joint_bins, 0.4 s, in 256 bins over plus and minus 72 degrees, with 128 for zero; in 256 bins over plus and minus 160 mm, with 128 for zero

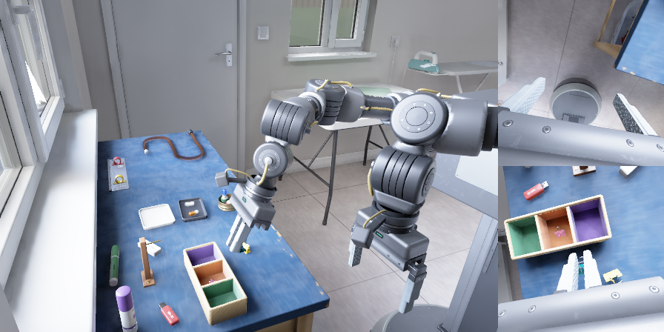R joints 100 12 -97 56 -74 -7 135, 746 -171 66, 42 -1 -91, -4 -100 0, 11. L joints 116 4 -112 75 -78 30 160, 579 76 107, 0 0 -100, 0 -100 0, 110. Torso joints 566. Camera 990 387 545, -40 -81 -43, -90 44 1

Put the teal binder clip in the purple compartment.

126 124 124 107 143 128 111 19 128 128 128 129 128 128 128 255 128
